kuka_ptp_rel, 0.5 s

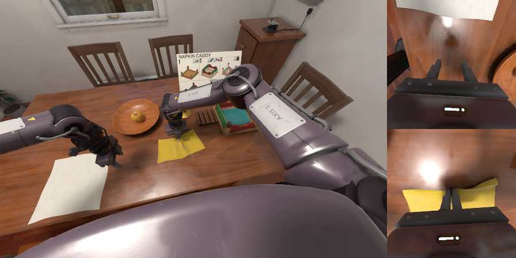R joints 88 -1 -126 64 -56 12 -26, 520 -6 13, 0 0 -100, 10 -100 0, 4. L joints 106 60 -125 117 -67 -3 54, 400 271 109, 0 0 -100, 100 0 0, 51. Torso joints 722. Base. Head -12 56. Camera 125 -13 671, 55 -12 -83, -21 -98 0

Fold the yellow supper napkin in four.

R: PTP_REL {A1 1.22, A2 0.65, A3 0.67, A4 1.56, A5 -0.79, A6 0.05, A7 0.37}
R: GRIP(42.4)
L: PTP_REL {A1 0.04, A2 0.10, A3 -0.01, A4 0.17, A5 -0.02, A6 -0.10, A7 0.06}
